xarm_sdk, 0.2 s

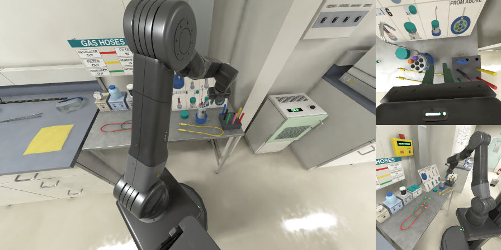R 199 -558 170, 28 -20 -94, -60 -80 0, 21. Base. Camera -114 -54 664, 46 -43 -78, -68 -73 0
arm.set_servo_cartesian([198.7, -558.3, 169.8, -179.7, -19.9, -36.7])
arm.set_gripper_position(165)
base.move(0.0, 0.0, 0.0)

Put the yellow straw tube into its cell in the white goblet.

arm.set_servo_cartesian([160.0, -590.6, 167.3, -179.9, -19.9, -36.8])
base.move(0.1, 0.0, 0.0)
